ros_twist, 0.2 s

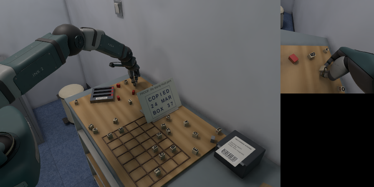R 705 361 40, -2 -12 -99, 81 58 -9, 8, tips 14 30 124, 15 62 126, 6 44 72. Base. Camera 207 -482 655, 43 69 -58, 82 -57 -6

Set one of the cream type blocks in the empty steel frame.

twist: {linear: {x: -0.078, y: 0.025, z: 0.104}, angular: {x: -0.04, y: 0.05, z: 0.13}}
gripper: {position: 0.000}
thumb: {thumb_x: 0.000, thumb_y: 0.000, thumb_z: 0.000}
index: {index_x: 0.000, index_y: 0.000, index_z: 0.000}
middle: {middle_x: 0.000, middle_y: 0.000, middle_z: 0.000}
cmd_vel: {linear: {x: 0.000, y: 0.000}, angular: {z: 0.00}}
